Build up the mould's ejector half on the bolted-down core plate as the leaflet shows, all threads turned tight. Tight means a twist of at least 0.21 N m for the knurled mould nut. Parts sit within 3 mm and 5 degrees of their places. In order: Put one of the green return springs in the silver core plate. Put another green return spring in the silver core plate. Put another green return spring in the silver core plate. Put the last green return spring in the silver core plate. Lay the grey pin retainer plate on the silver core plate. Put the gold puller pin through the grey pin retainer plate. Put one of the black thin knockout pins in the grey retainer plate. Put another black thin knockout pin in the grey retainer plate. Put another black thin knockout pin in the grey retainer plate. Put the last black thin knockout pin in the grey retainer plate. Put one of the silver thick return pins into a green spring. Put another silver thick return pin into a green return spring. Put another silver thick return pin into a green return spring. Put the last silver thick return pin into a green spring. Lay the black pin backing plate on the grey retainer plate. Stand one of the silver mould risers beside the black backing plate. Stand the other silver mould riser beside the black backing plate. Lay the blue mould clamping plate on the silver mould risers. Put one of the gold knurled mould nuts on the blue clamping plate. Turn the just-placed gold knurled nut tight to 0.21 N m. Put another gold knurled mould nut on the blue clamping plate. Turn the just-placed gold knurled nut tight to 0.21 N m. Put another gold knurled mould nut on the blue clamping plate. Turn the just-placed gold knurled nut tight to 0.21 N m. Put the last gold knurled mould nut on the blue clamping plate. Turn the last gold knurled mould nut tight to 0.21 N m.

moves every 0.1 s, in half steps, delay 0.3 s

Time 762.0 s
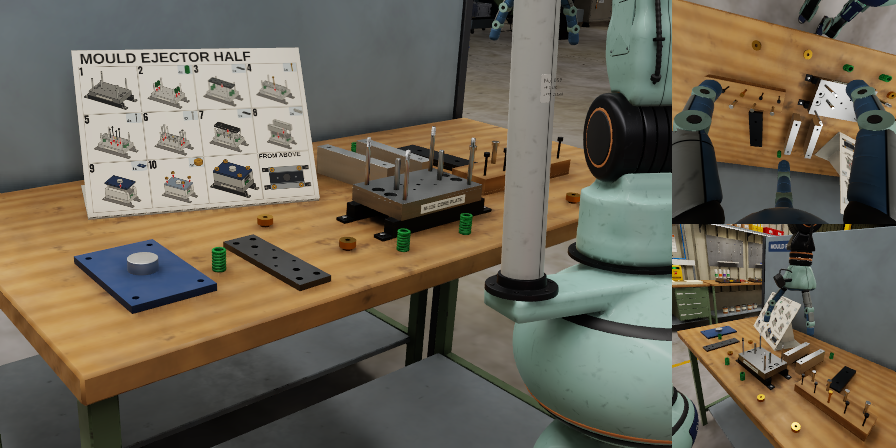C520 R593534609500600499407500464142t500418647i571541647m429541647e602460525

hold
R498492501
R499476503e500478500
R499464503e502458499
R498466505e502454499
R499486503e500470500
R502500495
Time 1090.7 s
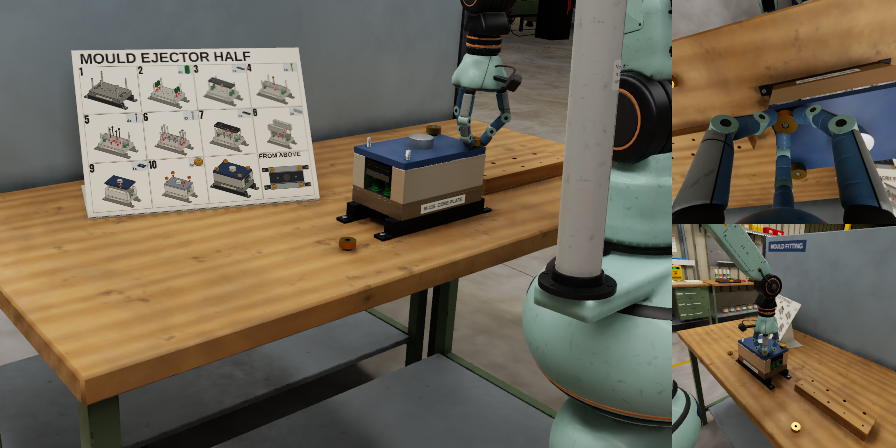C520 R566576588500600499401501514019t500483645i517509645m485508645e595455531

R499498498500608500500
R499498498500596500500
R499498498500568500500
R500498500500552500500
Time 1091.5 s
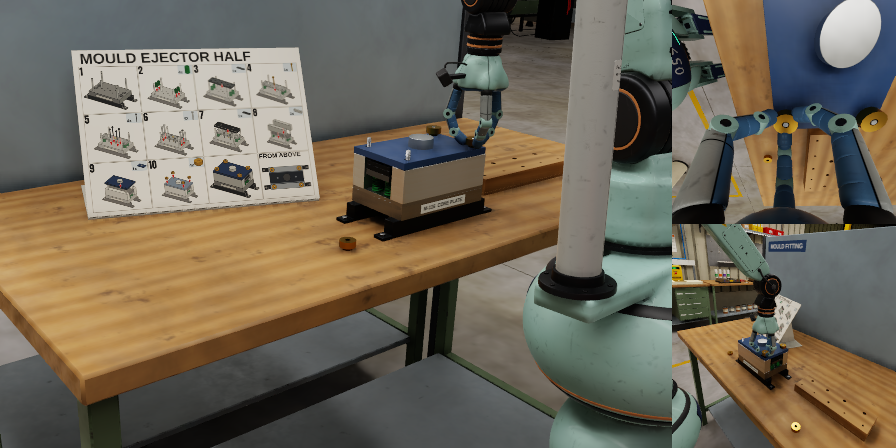C520 R567576588500600499488501599019t500483645i518508645m486509645e595455531

R498498501500524500500
R498498501500524500500i463484472m529480475
R497498502500524500500
R497498502500524500500
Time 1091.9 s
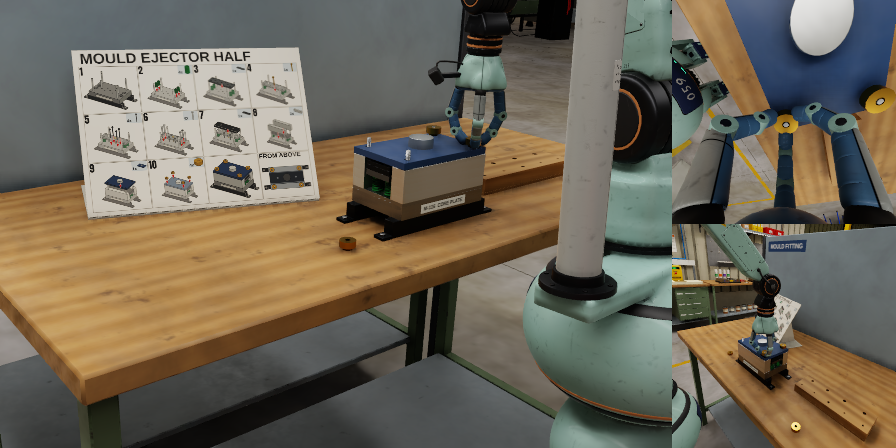C520 R567576588501600499516501599019t500483645i519507645m487510645e595455531

R497498502500524500500i462485472
R497498502500526500500
R497498502500526500500t501525485i462486472m528479476
R497498502500524500500
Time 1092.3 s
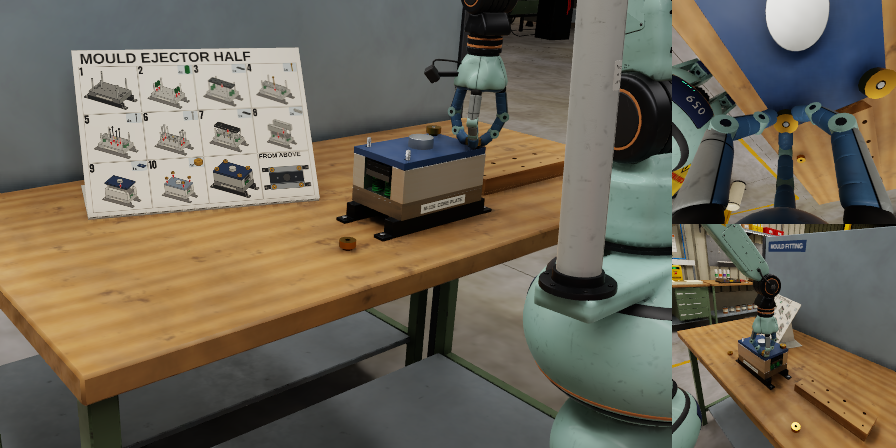C520 R567576588500600499533501594019t500483645i519507645m487510644e595455531

R497498502500524500500
R497498502500526500500t501525485i461487472m527478476
R497498502502526499500
R497498502502526499500
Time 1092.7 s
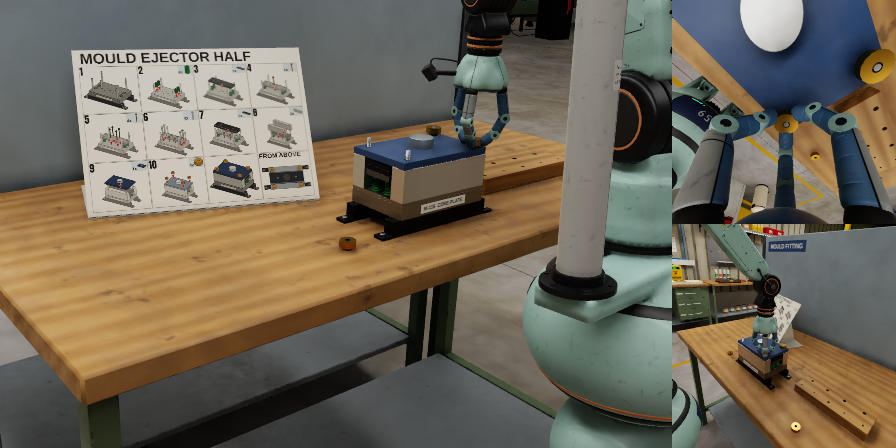C520 R567576588500600499550501587019t500483645i519507645m487510644e595455531

R498498504500526500500t501525485i460488471m527477476
R498498504500526500500
R498498504500526500500t501525485i459489471m526476476
R499498503500526500500t501525485m527475475
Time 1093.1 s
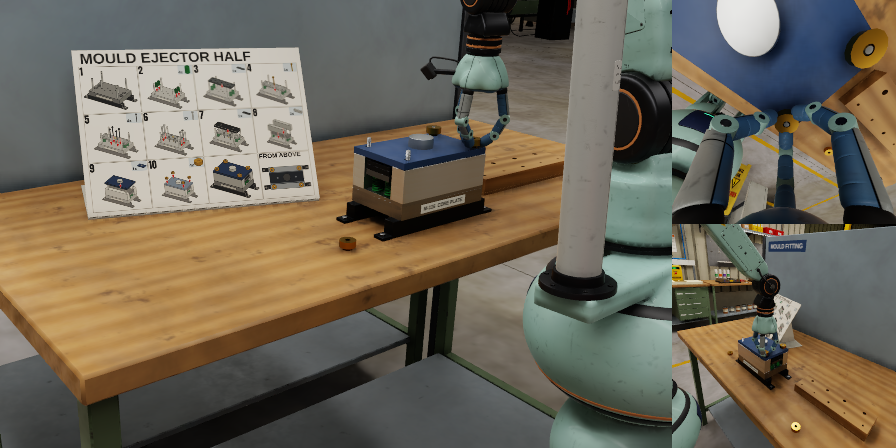C520 R566576587501600499565500576019t500484645i520506645m488510644e595455531

R502498499500526500500t501524485i461492472m528474473
R502498499500524500500t501524486i462494474m527473474
R502498499500526500500t501523486i462495474
R502498499500526500500t501523486i462497474m525471475
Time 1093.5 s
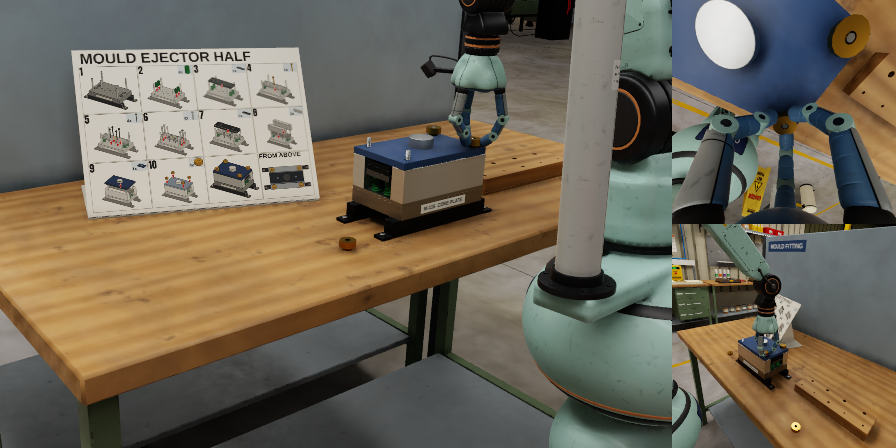C520 R566576588501600499578500562019t500484645i517504644m486512645e595455531

R502498499500524500500t501522487i461498475m524470475
R502498499500524500500t501522487i461500475m523468475
R502498499500526500500t502522487i461501475m522467475
R503498498500526500500t502522487i461502476m521466475
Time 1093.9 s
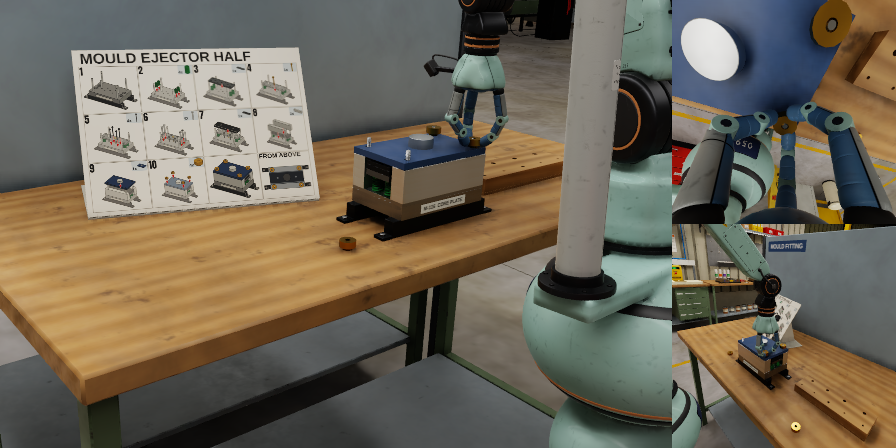C520 R566576588501600499588500547019t500484644i517502644m487514645e595455531

R502498496502526499500t502522487i461503476m521465475
R502498496502528499500t502522487i461504476m520465475
R502498496500528500500t502521488i461505476m520464475
R502498496500526500500t502521487m519463474
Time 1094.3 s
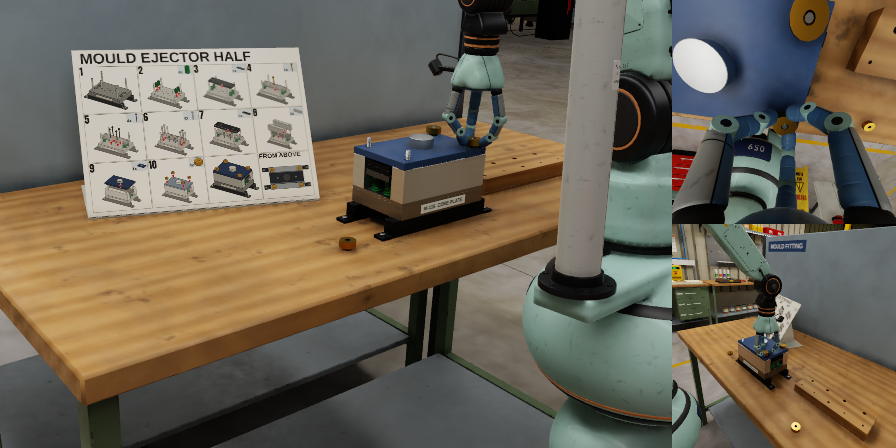C520 R566576588501600498595500531019t500484644i517502644m487514645e595455531

R502498496501526502500t502521488m519462474
R501498497501522502500t502522488i461506477
R501498497500514500500t502522487m519461473
Rt502522487i461507477
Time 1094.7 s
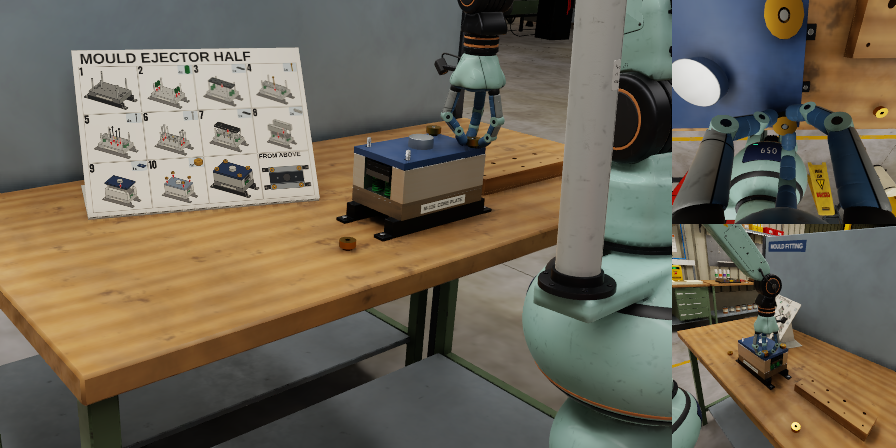C520 R566576588501600499599499513019t500484644i517501644m488515645e594455531

Rt502522487
Rt502521488m518461474
Rt501511494i477498488m512477488
Rt500501500i499500500m501500500
Rt500498500i502501500m498501500
R502498499t500496500i503504500m496502500
Rt500491500i506508500m490502500
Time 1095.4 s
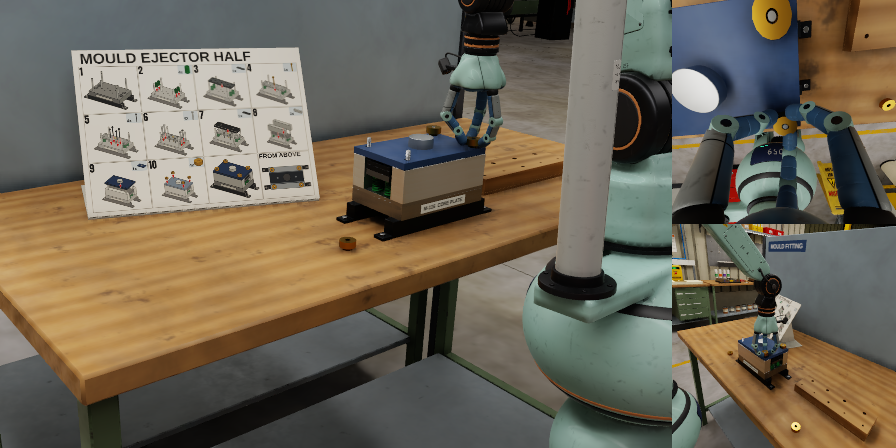C520 R566576588501600499600499506019t500484645i517500644m488516645e595455531

R502500499500500500500t500489501i508509501m488499501
Rt500493501i505514502m490498501
Rt500497501i501509502m494497501
R500486500
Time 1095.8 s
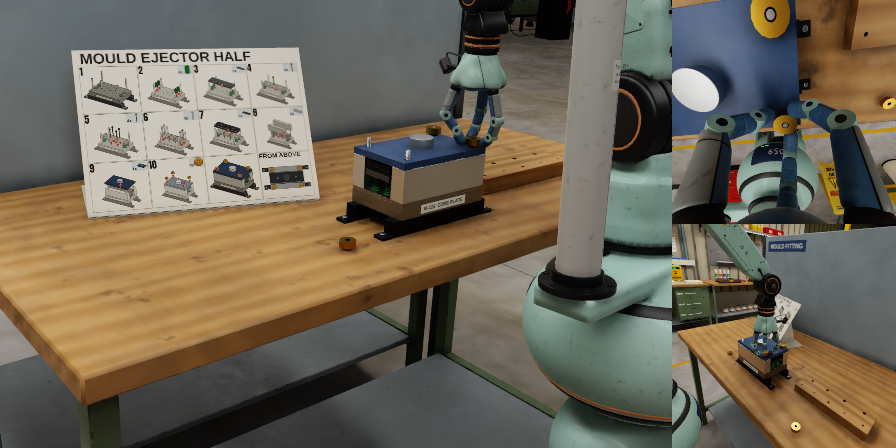C520 R566575588501600499600499505029t500478645i522502644m485518645e595455531

R500462500
R493450495500486500500
R479452484500460500500
R464462472500444500500
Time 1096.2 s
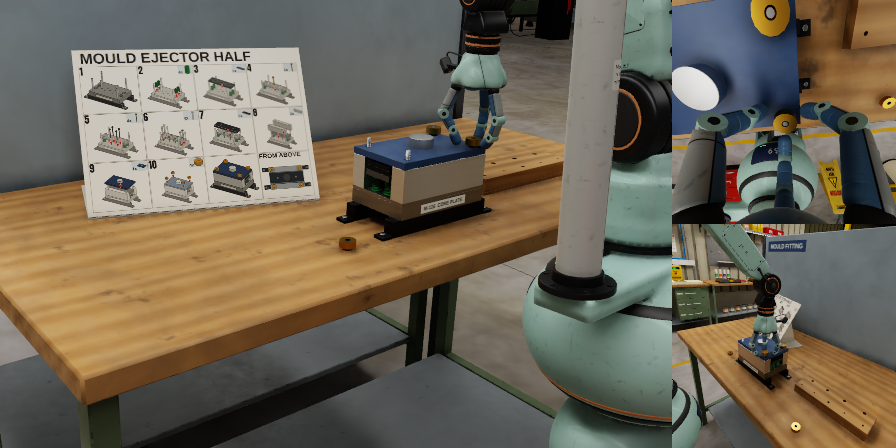C520 R566574588501600499600499505042t500471646i526514646m475515646e595455530

R454476464500438500500
R450490460498436501500
R446498457498434501500
R437500450498426501500
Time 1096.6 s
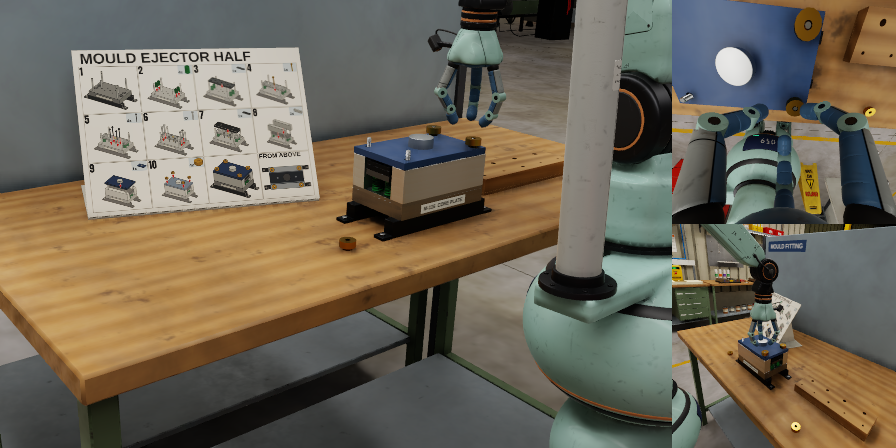C520 R562564585501600499595499530042t500471646i526515646m475515646e598453523

R428502442498414501500
R423506438498408501500m500499500
R421510437498406501500
R421516437497404502500
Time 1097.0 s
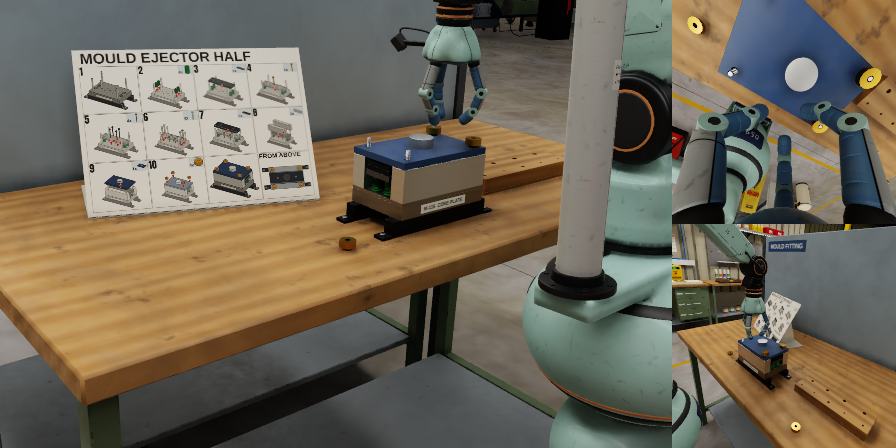C520 R550563575501600499568500574042t500471646i526515646m475515646e597453521

R423524438497404502500
R424536439498404504500
R430546445498404504500
R437560450498404501500
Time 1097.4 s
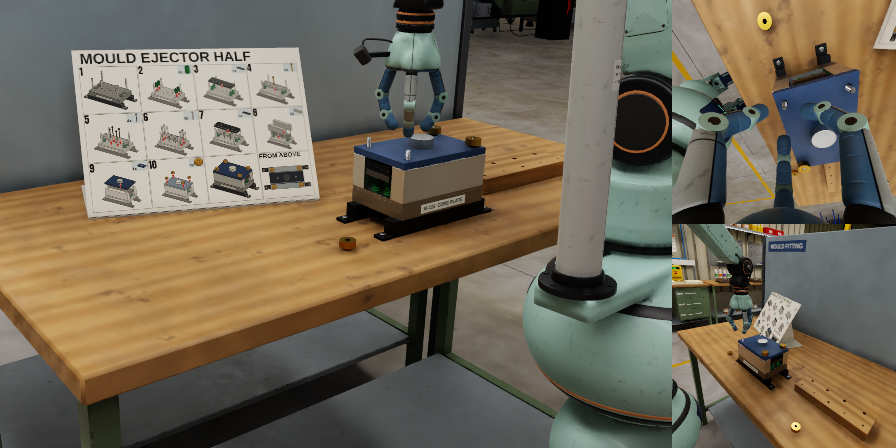C520 R533565561502600500502500600042t500471646i526515646m475514646e592454521

R446576457498402501500
R458586466498404504500
R471592477498404504500
R483590487499416503500
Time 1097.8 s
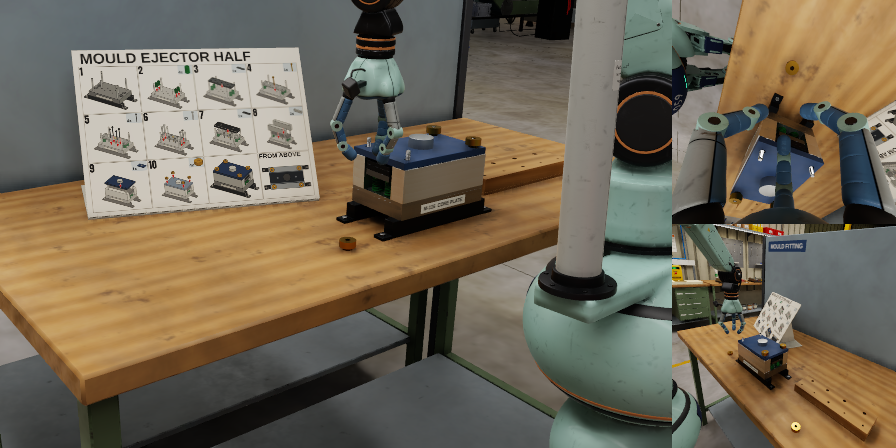C520 R518575548502600499434502575042t500471646i526515646m475514646e579457524

R493574495499440503500
R499550498499464503500
R503522501501486502500
hold
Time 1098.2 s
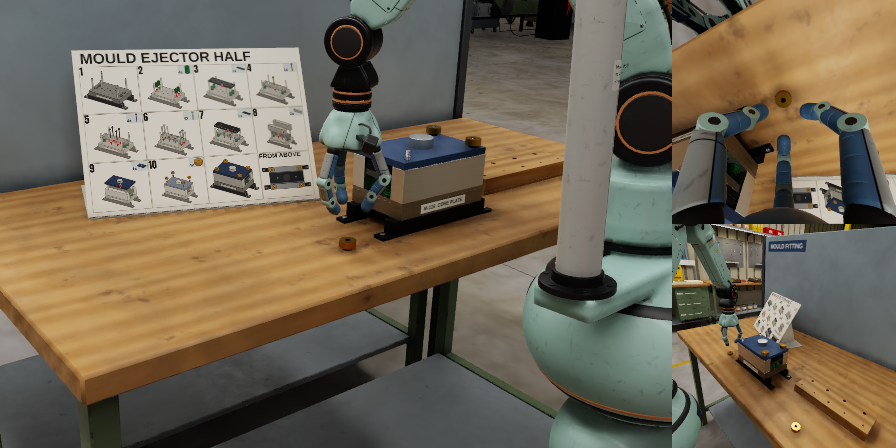C520 R511594543501600499401501515042t500471646i526515646m475514646e564465527

R500500500500500500500
hold
hold
hold
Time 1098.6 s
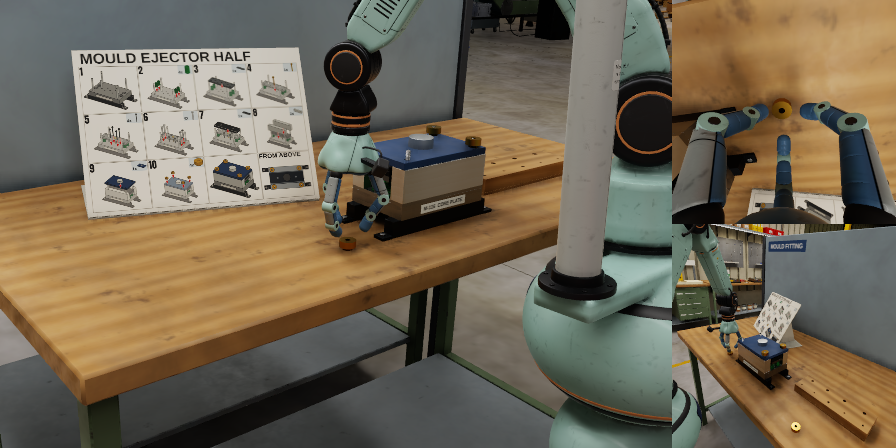C520 R511601543501600499400501499042t500471646i526515646m475514646e560468529

R504514500
R506528499
R503536501
R500534500
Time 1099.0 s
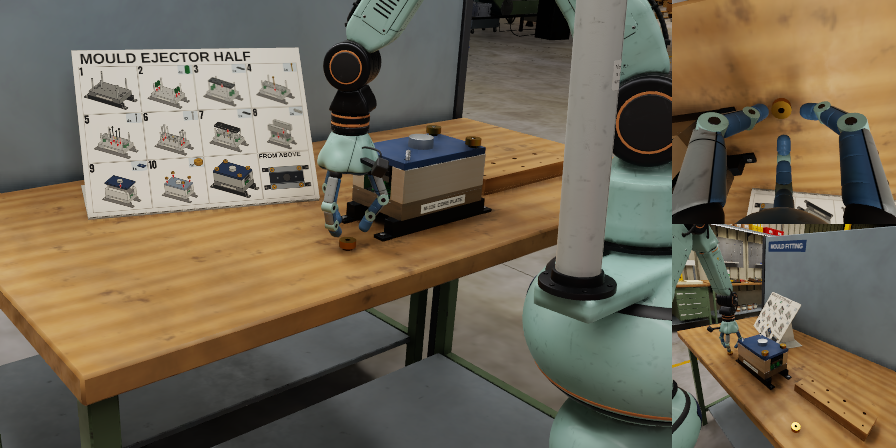C520 R511601543501600499400501499042t500471646i526515646m475514646e559468529

R500520500
hold
hold
Rt500505500i495497500m504498500
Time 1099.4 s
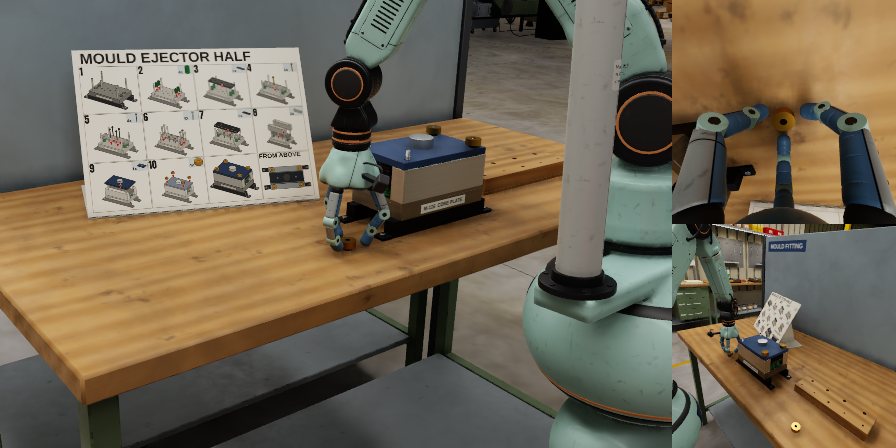C520 R512607543501600499400501499042t500471646i526515646m475514646e555471531

Rt500511500i490494500m509495500
Rt500508500i492496500m507496500
Rt500507497i490494496m510494496
Rt500517491i477487486m522487487
